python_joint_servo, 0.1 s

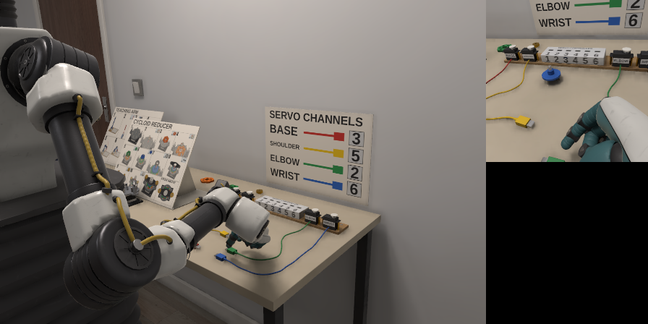R joints -22 42 118 65 -40 21, 365 -242 42, 2 67 -74, 100 -3 0, 13, tips 15 27 124, 15 66 125, 6 44 74, -10 40 66, -22 39 60. Torso joints 366. Base. Camera -272 -827 492, 73 63 -27, 65 -76 -4
arm.servo_j([-0.380, 0.729, 2.058, 1.134, -0.700, 0.375])
arm.gripper.move(0.013)
arm.move_thumb(0.015, 0.027, 0.124)
arm.move_index(0.015, 0.066, 0.125)
arm.move_middle(0.006, 0.044, 0.074)
arm.move_ring(-0.010, 0.040, 0.066)
arm.move_little(-0.022, 0.039, 0.060)
torso.move(0.366)
base.move(0.000, 0.000, 0.000)

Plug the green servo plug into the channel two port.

arm.servo_j([-0.339, 0.638, 1.995, 1.127, -0.744, 0.291])
arm.move_thumb(0.015, 0.027, 0.125)
arm.move_index(0.014, 0.066, 0.126)
arm.move_middle(0.006, 0.044, 0.073)
arm.move_ring(-0.010, 0.040, 0.065)
arm.move_little(-0.021, 0.039, 0.059)
